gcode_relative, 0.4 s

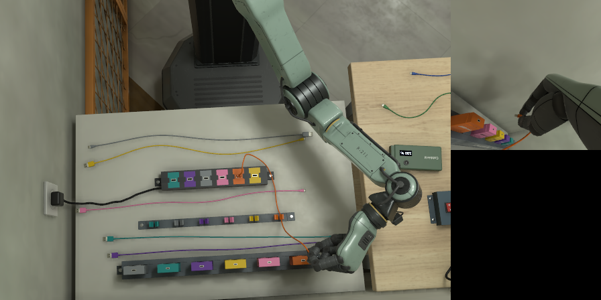R 744 162 1059, 8 -77 -63, 89 -23 40, 0, tips 18 44 148, 23 62 150, 8 54 76, -17 61 113. Base. Camera 718 -51 2269, -20 1 -98, 5 100 0

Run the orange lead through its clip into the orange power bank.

G91 G1 X11.3 Y-2.0 Z-51.9 A-13.1 B10.8 C4.7 S0.0
